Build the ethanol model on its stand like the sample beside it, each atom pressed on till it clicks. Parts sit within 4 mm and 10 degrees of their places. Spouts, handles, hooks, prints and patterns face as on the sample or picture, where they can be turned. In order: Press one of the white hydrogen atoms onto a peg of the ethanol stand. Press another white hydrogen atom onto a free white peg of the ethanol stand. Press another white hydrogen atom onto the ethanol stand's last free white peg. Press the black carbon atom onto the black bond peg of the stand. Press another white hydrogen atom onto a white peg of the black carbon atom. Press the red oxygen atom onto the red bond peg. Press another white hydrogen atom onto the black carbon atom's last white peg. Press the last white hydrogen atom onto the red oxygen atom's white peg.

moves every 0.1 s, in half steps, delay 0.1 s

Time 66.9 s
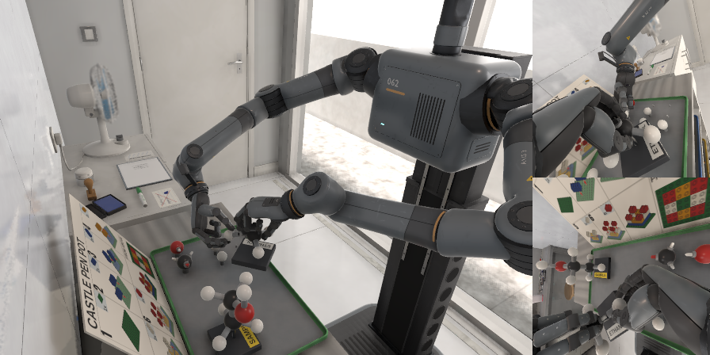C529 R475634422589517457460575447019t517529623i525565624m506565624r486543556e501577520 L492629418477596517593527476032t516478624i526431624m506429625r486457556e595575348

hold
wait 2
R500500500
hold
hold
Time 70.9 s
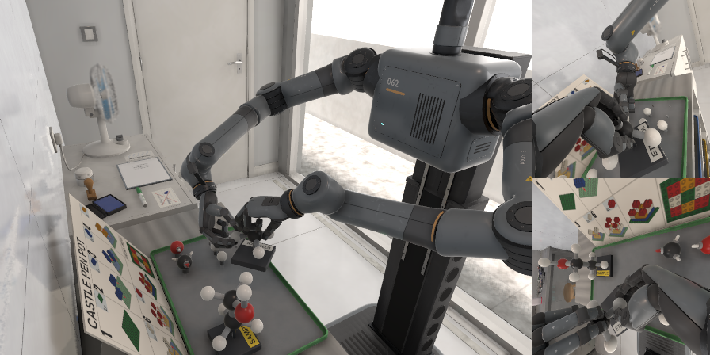C529 R480633421587518455458575449017t515531622i525565625m506566625r486543556e502576524 L492629419477596516593527476030t515480624i525435624m506432624r486457556e594575349

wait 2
Rt506537482i498479492m500480491
Rt502514496i499493498m500493498
Rt500499500i500501500m500501500
hold
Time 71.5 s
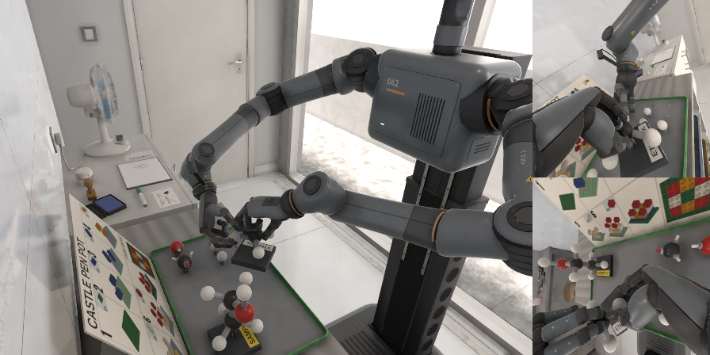C529 R480633421587518455458575449019t515530623i525565625m506566625r486543556e502576524 L492629419477596517593527476030t515480624i525435624m506432624r486457556e595576349

Rt500500499i500502500m500502500 Lt509448475m500527485
R498500501t500500499i500502500m500503500
Rt500495500i501506500m500506500r500499502
Rt501491500i501507500m500507500r500499505
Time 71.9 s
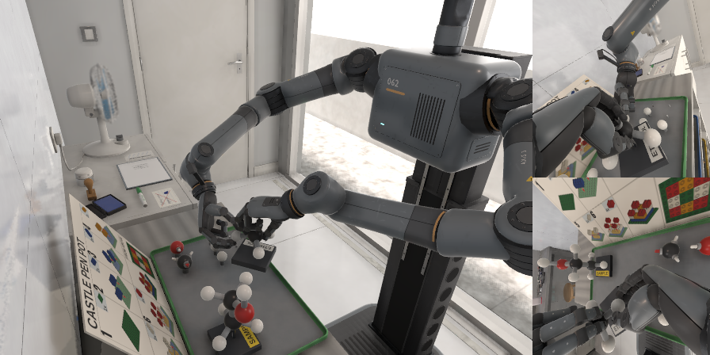C529 R480634421587518455458575449025t515527623i525568625m506569625r486543556e502576524 L492629418477596517593527476030t515480624i525435624m506432624r486457556e595575348

Rt502491501i500504500m500504500r500499505
Rt502496501m500501500r500499505
R499498503m500499500r500499505 L500498500
R488496507t500502500r500499504e494490496 L496510495502496499500
